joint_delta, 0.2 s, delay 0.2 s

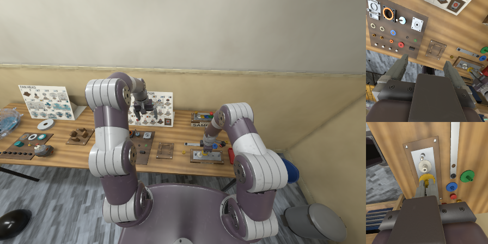R joints -12 32 39 91 0 18 -80, 416 -110 98, 1 0 -100, 100 3 1, 11. L joints 10 31 6 87 0 56 0, 502 268 306, 0 0 -100, 18 -98 0, 94. Torso joints 790. Base. Camera 19 7 861, 64 6 -77, 9 -100 0

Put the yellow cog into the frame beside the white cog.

R500519506489499485502489 L500499500501500499500500 B500500500
